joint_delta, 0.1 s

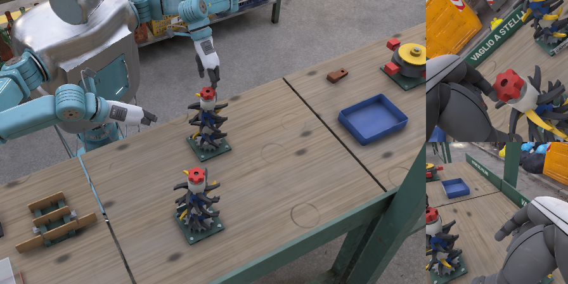R joints 124 54 -85 101 -62 59 -140, 516 -123 335, -23 58 -78, 93 38 0, 39, tips 15 10 124, 15 83 125, 6 44 74. L joints 108 45 -65 117 76 -92 53, 506 154 264, 0 0 -100, -96 28 0, 35, tips 15 -11 124, 14 -79 125, 7 -44 74. Torso joints 209. Base. Camera 1241 -626 1274, -43 47 -77, 74 67 0

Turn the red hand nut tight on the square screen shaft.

R502500501500501502500499t500500500i500499500m500500500 L516472476475487504519504t500501500i501491500m500500500 T498 B500500500
